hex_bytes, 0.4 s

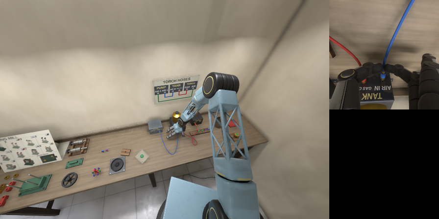R 126 971 633, -12 98 18, -96 -7 -26, 0, tips 0 -14 159, 30 107 171, 0 10 161, -30 95 177. Base. Head 15 45. Camera 1814, 0 71 71, 100 0 0

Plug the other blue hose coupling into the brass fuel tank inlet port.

7F080580C7FF7DB812FFF800800800800800800800800800800800800800800800800800
